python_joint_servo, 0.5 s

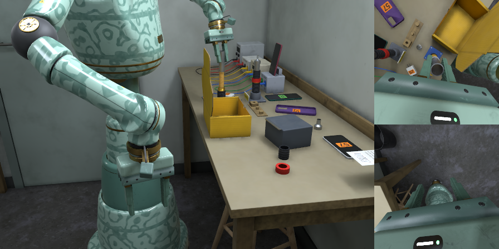R joints -15 52 -2 77 -147 77 26, 245 -559 894, 0 -2 -100, -84 -55 1, 66. L joints 42 68 -75 123 -141 63 -13, 336 246 1041, 20 -28 -94, -81 -59 0, 24. Torso joints 551. Base. Camera 453 -1152 1346, -18 90 -39, 98 18 -3
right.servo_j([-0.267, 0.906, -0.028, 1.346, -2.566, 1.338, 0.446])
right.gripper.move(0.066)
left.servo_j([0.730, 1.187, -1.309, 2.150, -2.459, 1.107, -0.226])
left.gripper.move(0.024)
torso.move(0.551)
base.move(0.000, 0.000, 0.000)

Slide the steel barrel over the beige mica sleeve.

right.servo_j([-0.265, 0.905, -0.029, 1.343, -2.566, 1.336, 0.445])
left.servo_j([0.692, 1.132, -1.370, 2.045, -2.495, 1.002, -0.199])
left.gripper.move(0.018)
